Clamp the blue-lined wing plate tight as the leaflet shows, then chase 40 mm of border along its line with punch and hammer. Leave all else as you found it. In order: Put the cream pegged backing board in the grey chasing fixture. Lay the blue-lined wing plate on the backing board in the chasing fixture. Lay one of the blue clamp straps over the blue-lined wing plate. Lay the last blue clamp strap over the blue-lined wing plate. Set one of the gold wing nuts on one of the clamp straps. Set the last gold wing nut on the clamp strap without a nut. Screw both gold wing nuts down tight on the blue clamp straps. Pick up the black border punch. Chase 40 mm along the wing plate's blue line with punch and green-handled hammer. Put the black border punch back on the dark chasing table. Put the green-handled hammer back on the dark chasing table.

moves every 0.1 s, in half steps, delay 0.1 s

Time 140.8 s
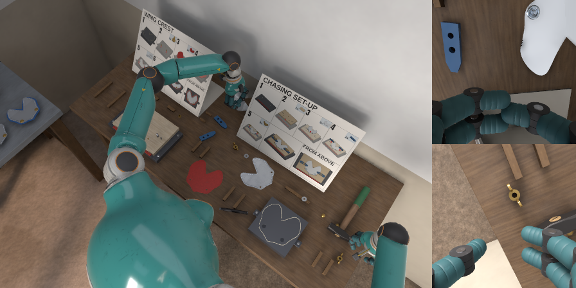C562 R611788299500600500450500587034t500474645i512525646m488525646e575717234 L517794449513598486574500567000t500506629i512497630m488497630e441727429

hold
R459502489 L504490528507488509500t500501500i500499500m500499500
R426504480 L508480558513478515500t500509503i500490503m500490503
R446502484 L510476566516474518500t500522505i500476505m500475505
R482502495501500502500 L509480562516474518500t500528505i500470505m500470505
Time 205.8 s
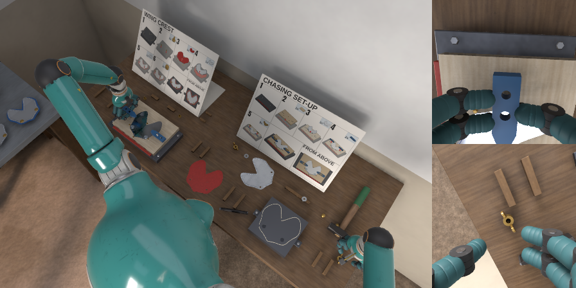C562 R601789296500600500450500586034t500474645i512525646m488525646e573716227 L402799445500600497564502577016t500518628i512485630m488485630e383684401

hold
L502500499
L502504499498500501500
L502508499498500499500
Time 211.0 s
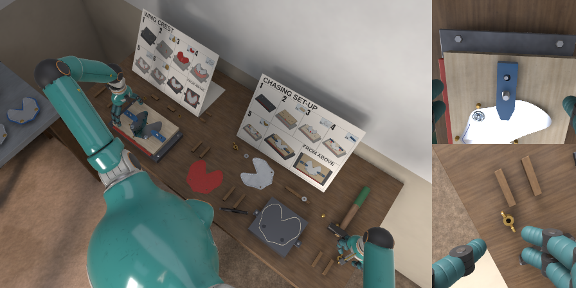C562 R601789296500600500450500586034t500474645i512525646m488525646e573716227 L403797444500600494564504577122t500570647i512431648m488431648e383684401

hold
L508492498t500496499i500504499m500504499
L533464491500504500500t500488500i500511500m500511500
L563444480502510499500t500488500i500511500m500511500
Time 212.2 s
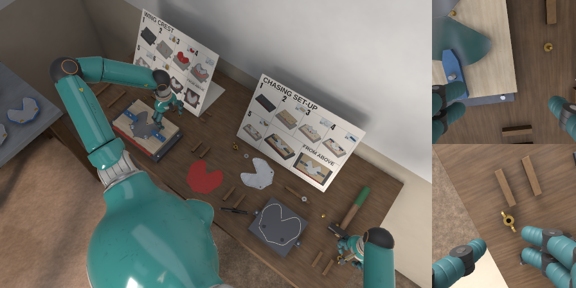C562 R601789296500600500450500586034t500474645i512525646m488525646e573716227 L451789429500600497578502563079t500552646i512456647m488456647e388692410

Re499500498 L606498470502512499500t500492500i500512500m500512500e539662570
L609500467502512499500t500492500i500512500m500512500
L613500466502512499500t500492499i500511499m500511499
L616502463502514499500t500489499i500506499m500506499
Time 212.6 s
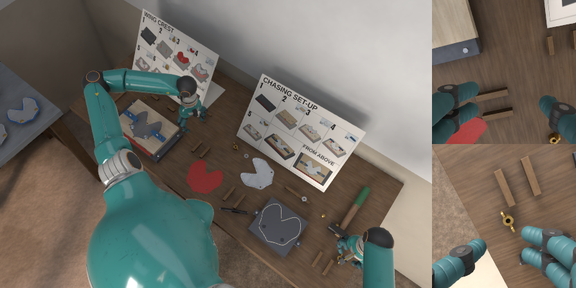C562 R601789296500600500450500586034t500474645i512525646m488525646e573716227 L474789422500600498583501555056t500542646i512469647m488469647e396725425

L618500462502514499500t500488500i500504500m500505500
L616500463502514499500t500488500i500502500
L616500463502514499500t500497499i500505499m500505499
L614502461502514499500t500499500i500501500m500501500e622510490
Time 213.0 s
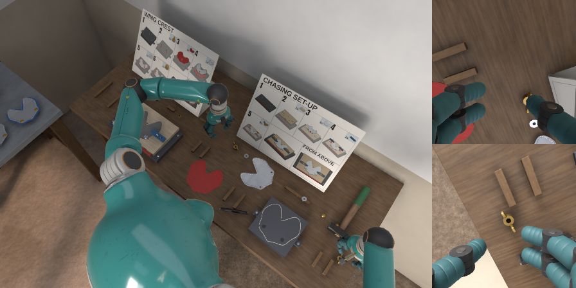C562 R601789296500600500450500586034t500474645i512525646m488525646e573716227 L500789414500600499589500546037t500529646i512475647m488475647e425742429

L582500472t500495499i500504499m500504499e583490491
L533500491t500485497i500509498m500509498e530490496
L502500499t500500501i500498500m500499500
Lt500502501i500496501
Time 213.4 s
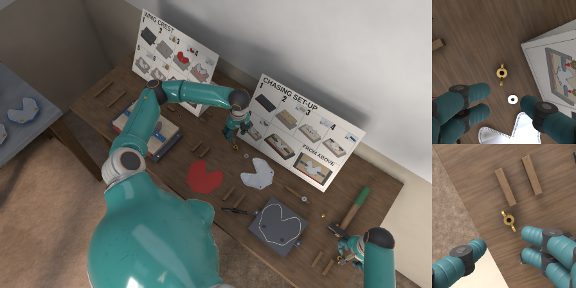C562 R601789296500600500450500586034t500474645i512525646m488525646e573716227 L514789410500600500591500541024t500521644i512481645m488481645e443742428

L500500500500502500500
hold
L500510500
L499542502
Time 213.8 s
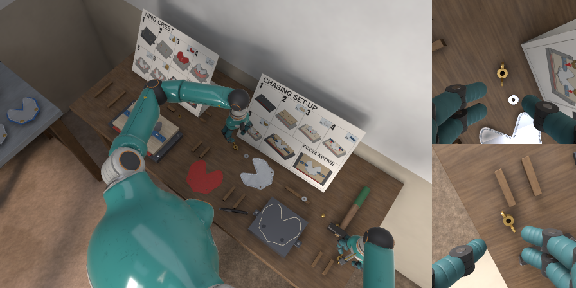C562 R601789296500600500450500586034t500474645i512525646m488525646e573716227 L514789410500600500591500541034t500526645i512475647m488476646e443742428

L499572502
L499578502
L499570502499500498500
L501554502
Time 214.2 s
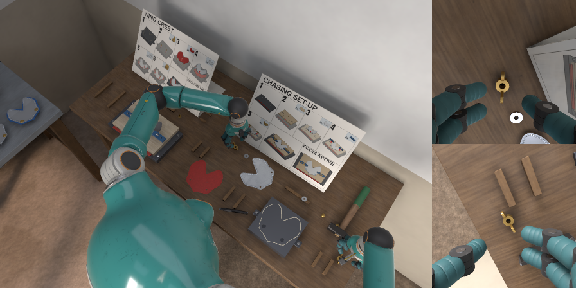C562 R601789296500600500450500586034t500474645i512525646m488525646e573716227 L514803410500600500591500541034t500526645i512475647m488476646e441748427

L500538500
L500520500500500500500
hold
hold
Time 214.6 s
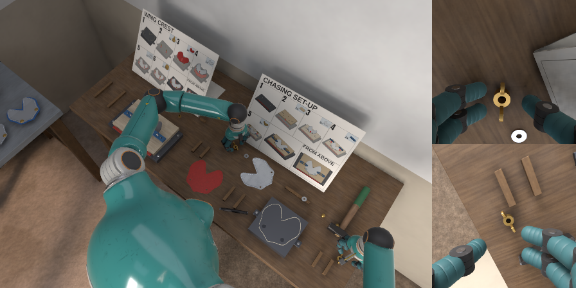C562 R601789296500600500450500586034t500474645i512525646m488525646e573716227 L514810411500600500591500540034t500526645i512475647m488476646e440752426

hold
L500502500
L500506500
L500508500
L500508500
L500510500
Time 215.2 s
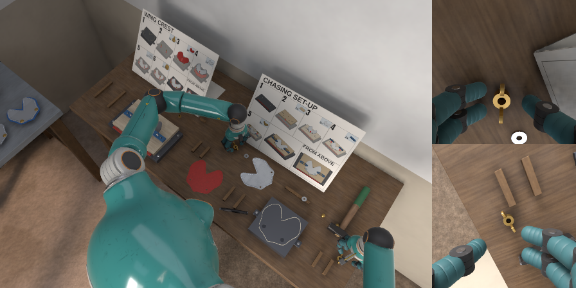C562 R601789296500600500450500586034t500474645i512525646m488525646e573716227 L514811411500600500591500540034t500526645i512475647m488476646e440752425

L500510500
L500508500
L500500500
hold
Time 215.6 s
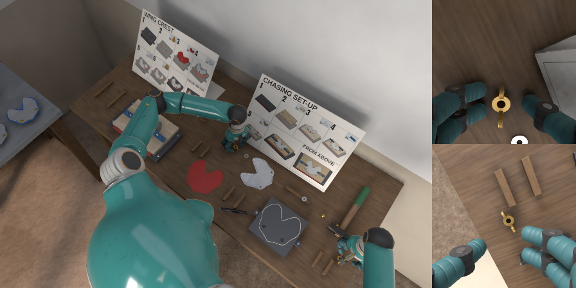C562 R601789296500600500450500586034t500474645i512525646m488525646e572716227 L514813411500600500591500541034t500526645i512475646m488476646e441753425

hold
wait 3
L498498501
Lt500496500i500504500m500503500
Lt500495500i500505500m500504500
